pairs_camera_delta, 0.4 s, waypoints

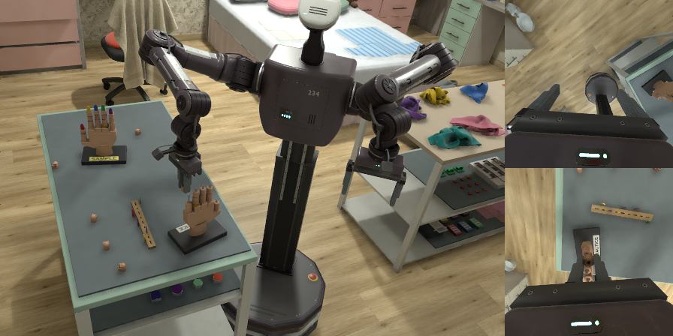R -207 56 1421, -11 80 58, -62 -51 59, 19. L 292 67 1171, -10 80 59, -96 -23 15, 110. Base. Camera 1978, 10 -80 -59

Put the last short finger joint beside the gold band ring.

R: position x=+14 y=+4 z=+5 rotation rx=+0.1 ry=+0.3 rz=-0.3 grip=-19 | L: position x=+0 y=+0 z=+0 rotation rx=-0.1 ry=+0.0 rz=+0.0 | base forward=+0 left=+0 turn_left=+0.0
